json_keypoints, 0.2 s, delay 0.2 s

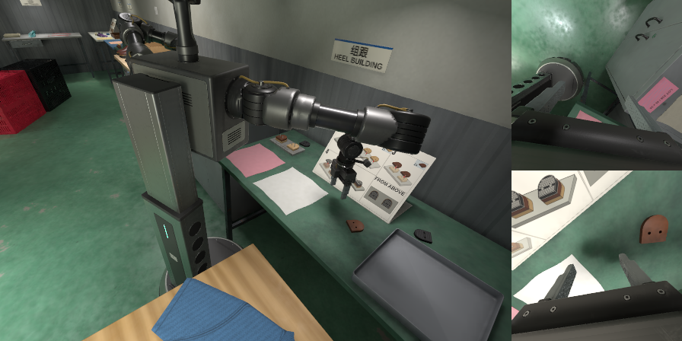R 330 -495 84, 2 -2 -100, -69 -73 0, 79. L 379 398 241, 0 0 -100, 100 -1 0, 110. Base. Camera -503 -624 723, 68 44 -59, 56 -83 3
{"right": {"points": [327.5, -492.7, 203.7, 364.3, -459.5, 83.7, 296.1, -531.5, 83.9]}, "left": {"points": [378.8, 398.0, 360.5, 443.8, 397.4, 240.5, 313.8, 398.3, 240.5]}, "base": [0.0, 0.0, 0.000]}

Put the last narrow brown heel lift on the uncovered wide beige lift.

{"right": {"points": [266.6, -583.1, 201.6, 303.6, -550.3, 81.5, 229.8, -616.6, 81.6]}, "left": {"points": [378.7, 398.0, 360.6, 443.7, 397.4, 240.7, 313.7, 398.3, 240.6]}, "base": [-0.2, 0.0, 0.000]}
